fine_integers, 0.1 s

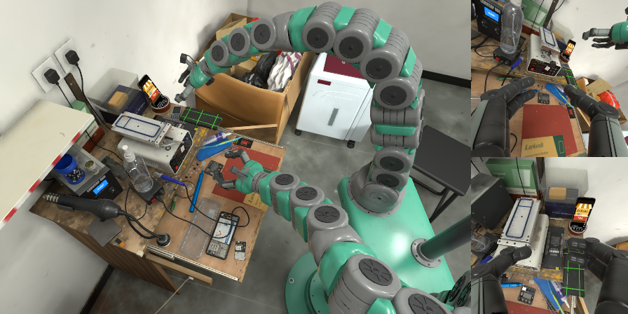R 722 -507 1077, 70 -13 -71, -18 -98 0, 50, tips 0 -34 131, 12 33 132, -12 33 132. L 569 -218 1045, 64 -64 -43, -47 -77 44, 45, tips 0 31 146, 12 -30 147, -12 -30 147. Camera 546 260 1786, -1 -56 -83, -100 2 0
72150,-50681,107655,28278,-2535,11741,4963,0,-3413,13110,1151,3259,13181,-1151,3261,13165,56927,-21763,104519,22016,-3125,11163,4465,0,3148,14583,1152,-3027,14665,-1151,-3027,14665

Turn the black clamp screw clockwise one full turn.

71905,-50800,107799,28297,-2533,11749,4957,0,-3431,13111,1152,3286,13189,-1151,3288,13173,58706,-25711,102495,21723,-1010,12083,4457,0,3150,14588,1151,-2996,14687,-1151,-2996,14687
